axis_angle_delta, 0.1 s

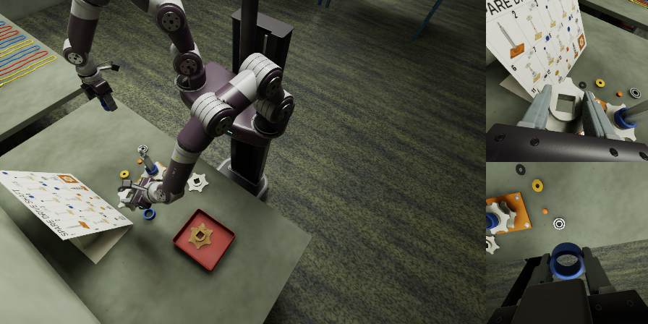R 325 -395 315, 0 1 -100, -3 -100 -1, 47. L 532 -80 231, 31 -76 -57, -93 -38 0, 46. Base. Camera 585 408 1001, -45 -27 -85, -57 82 4

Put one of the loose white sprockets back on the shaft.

right position: 0.0 0.0 0.0; rotation: 0.04 -1.00 -0.01 0.1; gripper: 3.7
left position: -3.1 -1.9 4.2; rotation: -0.06 0.04 -1.00 6.6; gripper: 3.6
